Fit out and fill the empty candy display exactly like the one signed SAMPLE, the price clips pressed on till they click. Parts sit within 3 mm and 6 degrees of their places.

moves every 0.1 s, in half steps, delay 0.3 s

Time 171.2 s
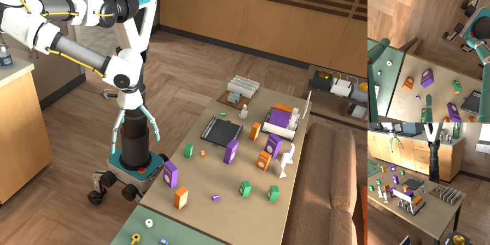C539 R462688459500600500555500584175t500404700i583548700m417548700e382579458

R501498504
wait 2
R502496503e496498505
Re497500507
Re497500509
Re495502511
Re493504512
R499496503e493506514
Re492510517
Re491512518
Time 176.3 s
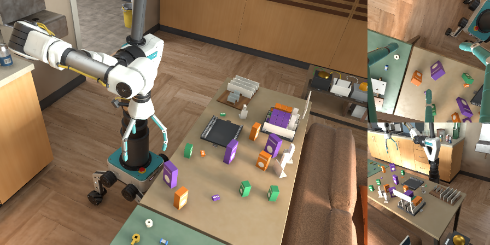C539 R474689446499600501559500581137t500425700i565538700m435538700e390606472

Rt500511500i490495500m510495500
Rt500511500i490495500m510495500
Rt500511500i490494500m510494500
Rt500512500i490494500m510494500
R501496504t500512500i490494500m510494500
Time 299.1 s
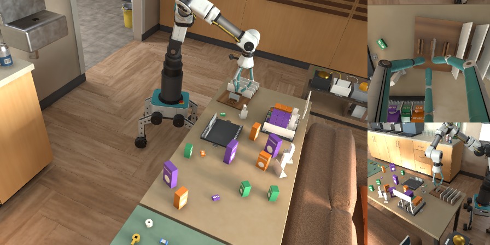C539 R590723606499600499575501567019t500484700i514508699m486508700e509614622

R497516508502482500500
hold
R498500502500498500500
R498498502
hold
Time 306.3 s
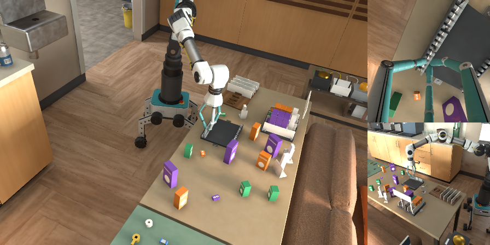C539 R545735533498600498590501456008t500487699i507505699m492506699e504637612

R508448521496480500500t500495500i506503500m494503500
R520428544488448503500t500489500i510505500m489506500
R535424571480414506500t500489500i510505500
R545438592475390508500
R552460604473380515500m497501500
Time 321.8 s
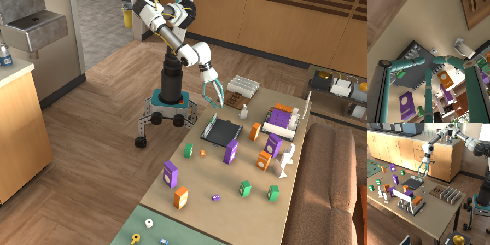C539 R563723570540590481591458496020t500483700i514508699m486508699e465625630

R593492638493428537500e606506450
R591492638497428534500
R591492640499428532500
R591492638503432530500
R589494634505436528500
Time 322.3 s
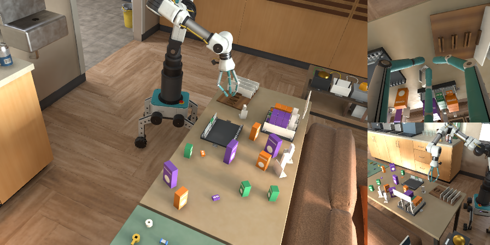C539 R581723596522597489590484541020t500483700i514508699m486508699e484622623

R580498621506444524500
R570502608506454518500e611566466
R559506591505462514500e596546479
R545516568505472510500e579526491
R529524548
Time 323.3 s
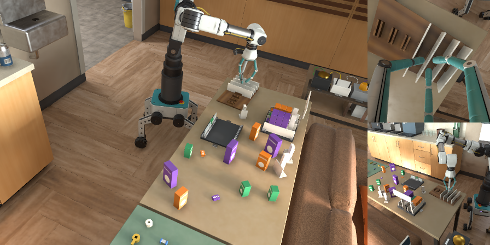C539 R603726633500600500553500585020t500483700i514508699m486508699e519634613

hold
hold
hold
hold
hold
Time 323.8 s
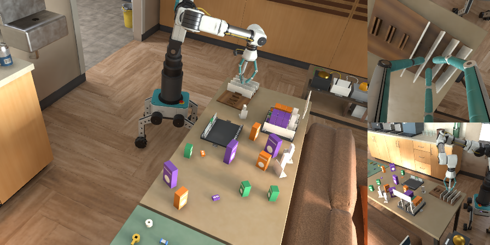C539 R604727633500600500552500585020t500483700i514508699m486508699e519634613

hold
hold
R498500502
R498510502
R496524502
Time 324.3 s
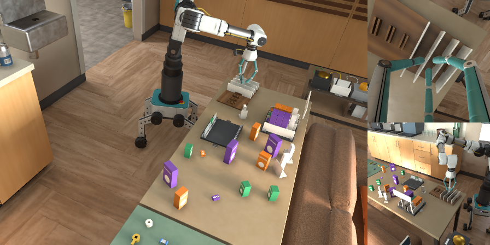C539 R604727633500600500552500585020t500483700i514508699m486508699e519634613

R496532502500502500500
R496532502t500503500i498499500m502499500
R496522502t500505500i496498500m504498500
R498512502t500505500i496498500
Rt500505500i496498500m504498500
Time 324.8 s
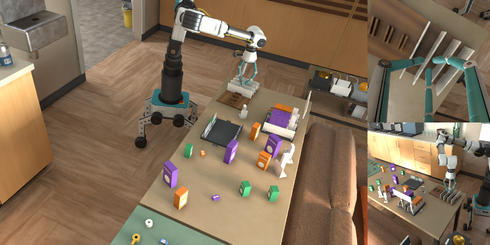C539 R603730633500600500553500585020t500483700i514508699m486508699e519635612

Rt500505500i496498500m504498500
Rt500505500i496498500m504498500
Rt500500499i496497500m504497500
Rt500499500i501500500m504497500
Rm505496500
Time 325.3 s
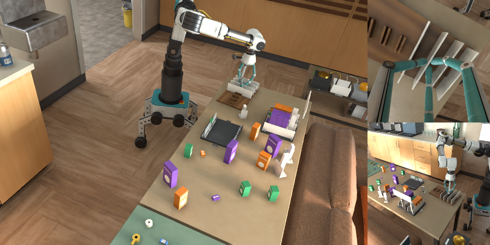C539 R603733633500600500553500585007t500491700i509506700m491506700e520636612

R498494502t500504499i496497498m504497498
R498480502t500512495i485491494m513492493
R498458502t500519492i476486489m521487488
R496416498t500521491i475485487m524485487
R493382491500498500500t500519492
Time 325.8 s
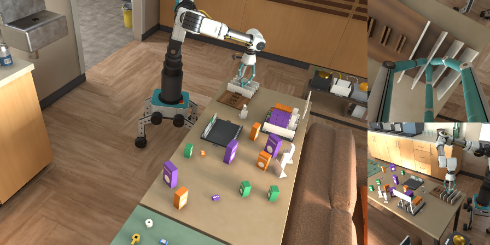C539 R603733633500600500553500585003t500490700i507504699m496504700e520636612

R480364462500496500500t500519492
R467370429e446502499
R452400390500496502500
R441434365500496502500
R436462349500494502500
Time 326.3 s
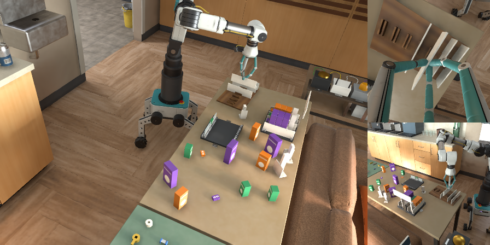C539 R603718632500600500552500585000t500492699i504503698m497503699e516632613

R433476344500494502500
R431482342500494504500
R431484340
R431484340498496504500
R431482340498494502500
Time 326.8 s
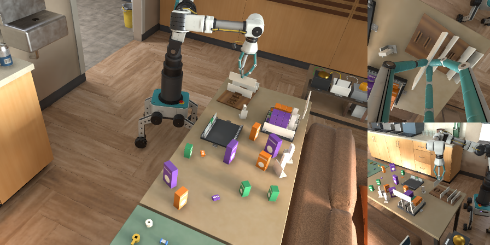C539 R592704604500600502549499587000t500492698i504503698m497503699e502637612

R431482340
R431486340498494502500
R431498342
R434518349498494502500
R444556375
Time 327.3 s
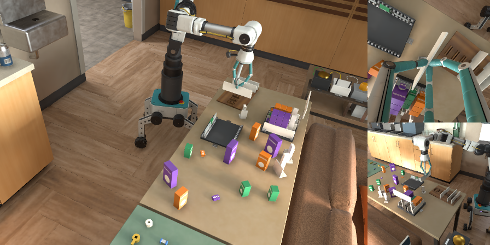C539 R579702572498600502546499589000t500492698i504503698m497503699e501637612

R455590408498496502500
R471598444
R483582473
R491550493e503542494
R494524503e502528496
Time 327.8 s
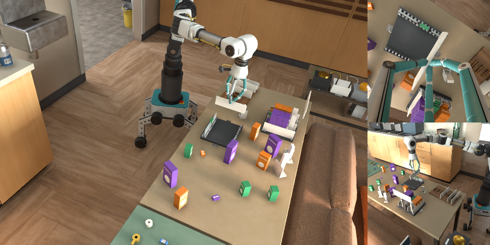C539 R569710546497600503544498590000t500492698i504503698m497503699e508644610

hold
R495500507498498500500
hold
hold
R495504511500500502500
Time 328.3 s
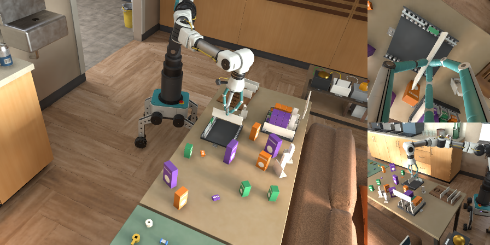C539 R567719543497600502543500590000t500492698i504503698m497503699e508648609

R493510513500502504500
R493522513
R493530511
R495534509
R495534507
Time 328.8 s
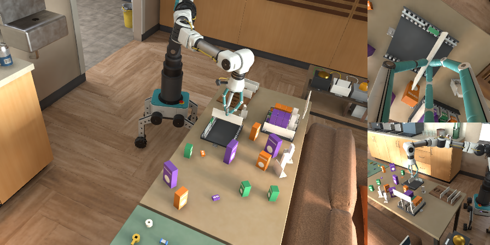C539 R567720544496600502543500590000t500492698i504503698m497503699e508648609

R494528505
R492524503
R494518503
R494514505
R495510507
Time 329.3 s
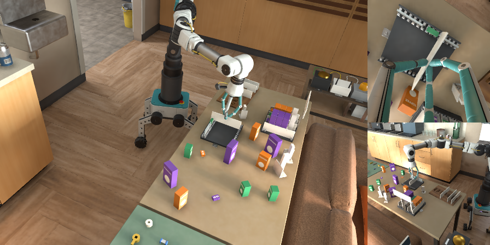C539 R567727544495600502544500590000t500492698i504503698m497503699e508651608

R497508506
R500502504
R502500504
R500500504498498496500
R495506507497498494500
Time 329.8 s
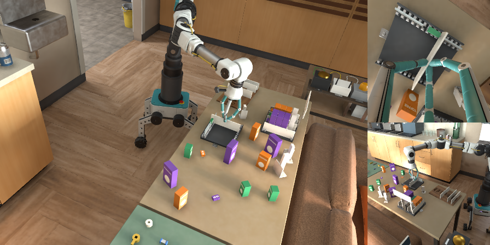C539 R567730544495600502544500590000t500492698i504503698m497503699e508652608

R491508509497500492500e484504499
R491510509
R493510507
R495508507t500514494i482489491m518489491
Rt500505498i494496497m506496497
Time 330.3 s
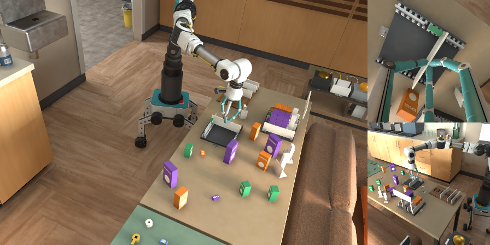C539 R567731544497600501543500590000t500492698i504503698m497503699e506651608

Rt500499500i501500500m499500500
Rt500499500i501501500m499501500
Rt500499500i501501500m499501500
Rt500498500i502501500m498501500
Rt500498500
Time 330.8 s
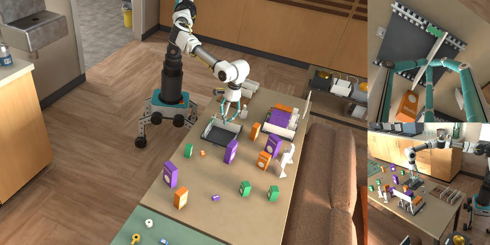C539 R567733544498600501544500590004t500490699i506505699m495505699e505651608

Rt500498500
Ri503501500m496501500
Rm496501500
Ri503501500
Rt500500501i502500501
hold
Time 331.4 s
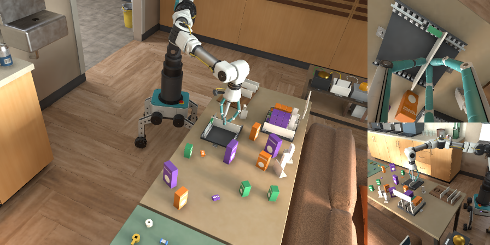C539 R567733544498600501544500590009t500487699i508506699m492506699e505651608

Rm499500500
hold
hold
hold
R495496507
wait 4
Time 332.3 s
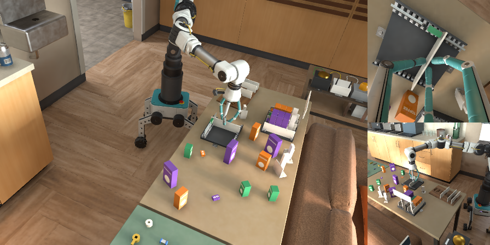C539 R567733544498600501544500590014t500487700i512506700m489507699e505651608

R497480506
R497460508t500497500i502501500m498501500
R504424524i503502500m497502500
R514398543
R529398580498502500500
R545416612498504500500
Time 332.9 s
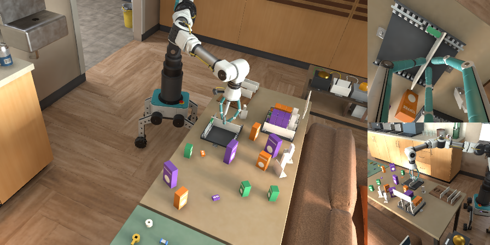C539 R567730544498600501543500590016t500485700i513507700m488507699e504649609

R555448639
R560472653500504498500
R563488659502504498500e490486505
R563494661502506498500e500498500
R565496661
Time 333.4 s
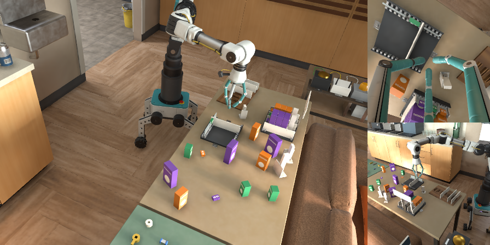C539 R574715561498600499545501589020t500484700i515508700m486508699e500638612

R565498661502506498500
R565498661
R565498659502506498500
R565498659
R565498659502506498500
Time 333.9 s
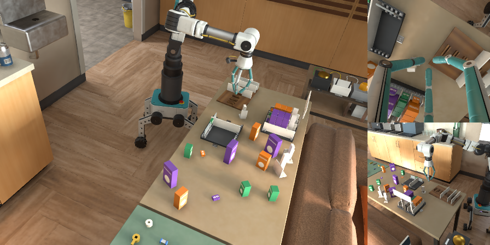C539 R587714592499600499548501588020t500484700i515508700m486508699e501637612

R565500659
R563508657500504498500
R558532645500504498500
R550556628
R536568589
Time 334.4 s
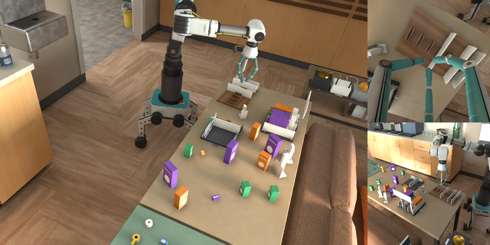C539 R600714622499600499551501586020t500484700i515508700m486508699e514636612

R521562552
R508542523
hold
hold
hold
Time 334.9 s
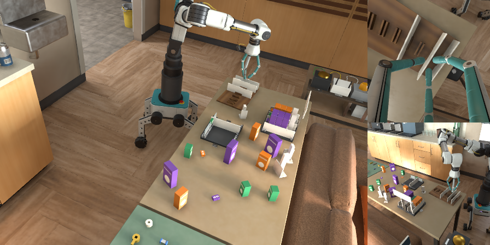C539 R608725641499600499552502585020t500484700i515508700m486509699e527629615

hold
hold
hold
hold
R500498500
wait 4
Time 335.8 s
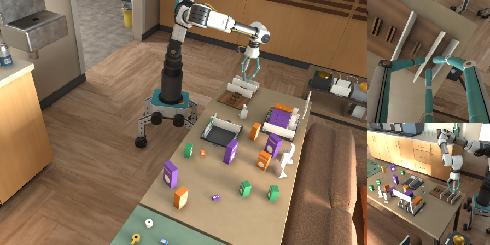C539 R608727641500600499552500585020t500484700i515508700m486509699e527629615

R498510502500502500500
R498524502502502500500
R498532502
R498532502t500504500i497498500m502499500
R498522502t500506500i495497500m504498500
R498514502t500506500i495497500m504498500
